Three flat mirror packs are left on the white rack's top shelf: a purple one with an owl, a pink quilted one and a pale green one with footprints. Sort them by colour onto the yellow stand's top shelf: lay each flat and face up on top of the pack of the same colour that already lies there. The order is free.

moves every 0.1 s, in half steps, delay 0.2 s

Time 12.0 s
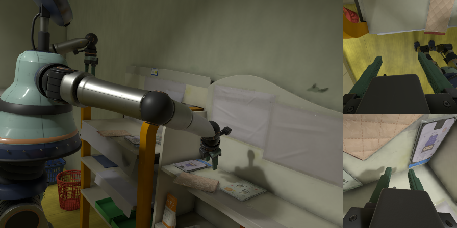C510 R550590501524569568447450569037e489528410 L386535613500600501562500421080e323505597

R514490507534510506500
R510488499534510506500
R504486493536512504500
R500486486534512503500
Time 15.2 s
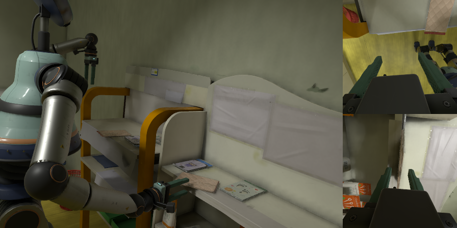C510 R525602469571500570500400500037e437568385 L386535613500600501562500421080e323505597

hold
R500500500
R500500500498502499494
hold
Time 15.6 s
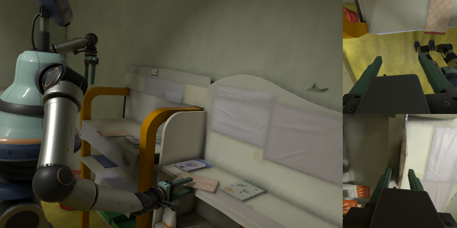C510 R527603471571500570500400500037e438569386 L386535613500600501562500421080e323505597

R500500500500500500494
R500500500500500500494
R500500500500500500500
R500500500500500500494
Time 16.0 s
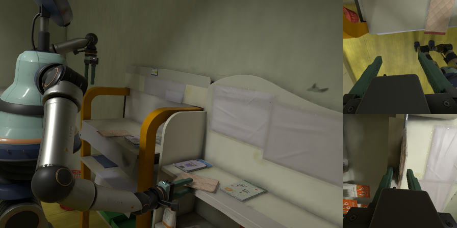C510 R527603471572500570500400501024e437570386 L386535613500600501562500421080e323505597

hold
R500500500500500500494
hold
R500504500499500502496
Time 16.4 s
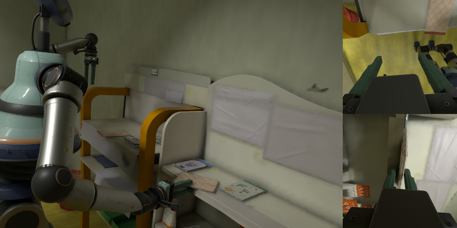C510 R527602471572500570500400500013e437570386 L386535613500600501562500421080e323505597

hold
R498506499499500502497
hold
hold
